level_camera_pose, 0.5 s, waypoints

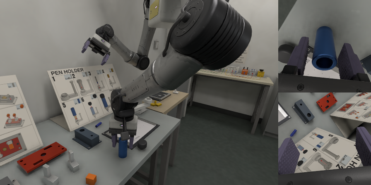R -208 77 758, -13 64 -76, -77 -55 -33, 94. L -38 359 490, 0 100 0, -100 0 6, 50. Base. Camera 418, 2 31 95, 100 -6 0
R448519439487564424423445467094 L490590372500600500400500506050 B500500500

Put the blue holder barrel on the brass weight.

L490590372500600500400500506010
